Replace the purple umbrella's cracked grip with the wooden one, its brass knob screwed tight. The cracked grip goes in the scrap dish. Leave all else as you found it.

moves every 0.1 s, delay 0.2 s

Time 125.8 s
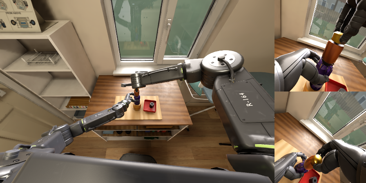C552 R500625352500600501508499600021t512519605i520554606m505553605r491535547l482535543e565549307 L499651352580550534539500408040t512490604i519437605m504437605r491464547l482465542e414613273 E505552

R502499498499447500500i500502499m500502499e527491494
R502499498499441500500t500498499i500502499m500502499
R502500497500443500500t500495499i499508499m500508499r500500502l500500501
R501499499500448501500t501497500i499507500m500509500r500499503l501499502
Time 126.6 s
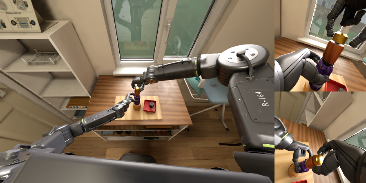C552 R500625352501600500422501563037t512514604i520563605m505564605r492534551l482534545e574544304 L499652352580550534539500408040t512490604i519437605m504437605r491464547l482465542e414613273 E505552

R502500498499438501500r500500502
R501500497499430501500l500500501
R499500497499431501500e436523508
R498499496500450501500
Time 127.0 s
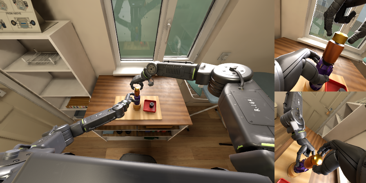C552 R500625353502600500401502510035t513515604i520564605m505563605r492533555l482532549e575560304 L499652352580550534539500408040t512490604i519437605m504437605r491464547l482465542e414613273 E505552

R499498497500473501500
hold
hold
hold
